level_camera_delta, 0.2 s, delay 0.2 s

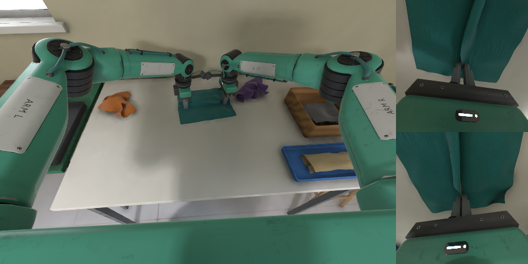R 131 559 614, -1 100 0, -18 0 98, 3. L -61 559 585, 0 100 1, 19 1 -98, 8. Head -3 53. Camera 573, 0 80 60, 100 0 0

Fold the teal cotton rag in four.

R500502500499500500501 L499500500500500500495
